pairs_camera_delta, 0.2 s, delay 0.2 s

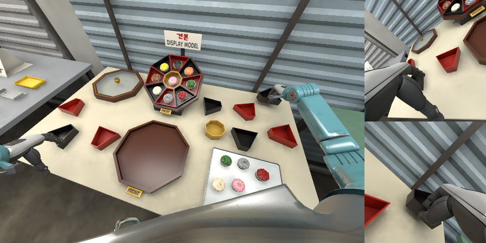R 481 -119 699, 6 42 90, 28 -88 39, 0, tips 15 39 124, 21 53 125, 4 53 125. L -459 121 452, 0 61 79, 17 78 -60, 96, tips 15 12 123, 21 -106 124, 4 -106 125. Base. Head -13 53. Camera 534, 0 -61 -79

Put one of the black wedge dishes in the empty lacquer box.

R: position x=-40 y=+5 z=-52 rotation rx=+0.1 ry=-5.2 rz=-6.9 thumb thumb_x=+1 thumb_y=+12 thumb_z=-4 index index_x=-1 index_y=-9 index_z=-3 middle middle_x=+1 middle_y=-5 middle_z=-2 | L: position x=+0 y=+0 z=+0
